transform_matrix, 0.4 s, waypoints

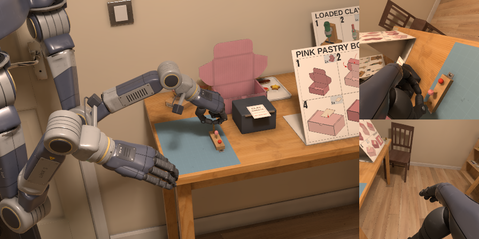R 410 -220 203, 12 43 -89, 99 -12 8, 96, tips 15 -12 123, 21 106 124, 4 106 125, -13 107 122, -28 104 102. L 546 210 68, 3 33 -94, -100 5 -2, 0, tips 17 -39 106, 19 -53 108, 7 -43 72, -10 -40 64, -21 -39 58. Base. Camera 586 -1042 828, -10 86 -51, 99 7 -7
right matrix: 0.074 0.990 0.124 0.410 0.893 -0.121 0.434 -0.220 0.444 0.079 -0.892 0.203; gripper: 0.096; thumb: 0.015 -0.012 0.123; index: 0.021 0.106 0.124; middle: 0.004 0.106 0.125; ring: -0.013 0.107 0.122; little: -0.028 0.104 0.102
left matrix: -0.038 -0.999 0.033 0.546 -0.944 0.047 0.326 0.210 -0.327 -0.018 -0.945 0.068; gripper: 0.000; thumb: 0.017 -0.039 0.106; index: 0.019 -0.053 0.108; middle: 0.007 -0.043 0.072; ring: -0.010 -0.040 0.064; little: -0.021 -0.039 0.058
base: 0.000 0.000 0.000

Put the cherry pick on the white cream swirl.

right matrix: 0.074 0.989 0.125 0.410 0.893 -0.121 0.434 -0.219 0.444 0.080 -0.892 0.202
left matrix: -0.035 -0.999 0.036 0.566 -0.944 0.045 0.326 0.186 -0.327 -0.023 -0.945 0.038; gripper: 0.010; thumb: 0.018 -0.030 0.106; index: 0.017 -0.066 0.108; middle: 0.007 -0.043 0.073; ring: -0.010 -0.040 0.066; little: -0.021 -0.039 0.059
